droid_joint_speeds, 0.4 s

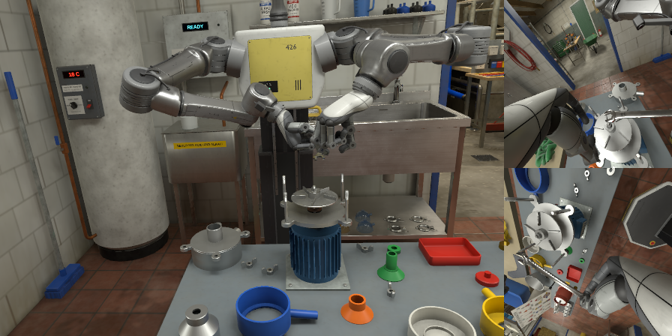R joints 73 41 -102 139 5 -45 -103, 420 125 328, 31 95 0, -4 1 -100, 0, tips 18 45 133, 19 58 135, 7 49 67, -11 47 59. L joints 69 62 -63 113 95 -55 -4, 609 133 340, -8 -2 -100, -37 93 1, 12, tips 16 -31 123, 18 -71 124, 7 -47 80, -11 -43 72. Torso joints 820. Base. Camera 1456 42 602, -94 -12 -32, -10 99 -7

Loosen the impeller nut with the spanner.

[-0.26, -0.05, -0.07, -0.19, -0.20, 0.07, -0.01, 1.00, 0.002, 0.013, -0.007, 0.002, -0.012, -0.007, 0.000, -0.003, 0.003, 0.000, 0.000, 0.003, -0.18, -0.02, -0.16, 0.23, -1.19, 0.01, 1.35, 0.88, 0.000, 0.000, 0.000, 0.000, 0.000, 0.000, 0.000, 0.000, 0.000, 0.000, 0.000, 0.000, 0.000, 0.000, 0.000, 0.000]
